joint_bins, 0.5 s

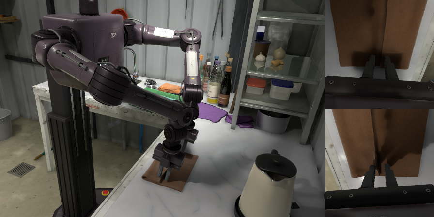R joints 83 17 -116 81 -65 6 62, 441 -81 28, -17 -1 -99, 98 6 -17, 20. L joints 90 21 -127 89 -56 9 72, 428 113 29, -16 -1 -99, -99 -6 16, 20. Torso joints 775. Camera 753 -802 676, -38 83 -42, 90 44 5

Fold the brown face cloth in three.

133 130 129 129 136 110 127 46 134 129 129 127 132 111 126 46 128
